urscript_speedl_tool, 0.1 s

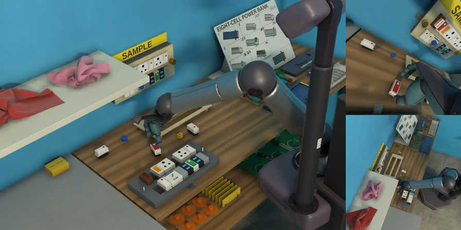R -126 1073 1389, 0 100 0, -43 0 90, 57, tips 15 11 124, 23 83 126, 6 83 125, -10 40 65, -21 39 59. Base. Camera 1148, -3 57 82, 100 5 0

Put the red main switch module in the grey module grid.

speedl(in_tool([-0.001, 0.003, 0.006, 0.00, 0.00, 0.00]), a=5)
rq_move(102)
set_thumb([0.000, 0.000, 0.000])
set_index([0.000, 0.000, 0.000])
set_middle([0.000, 0.000, 0.000])
set_ring([0.000, 0.000, 0.000])
set_little([0.000, 0.000, 0.000])
set_base([0.000, 0.000, 0.00])
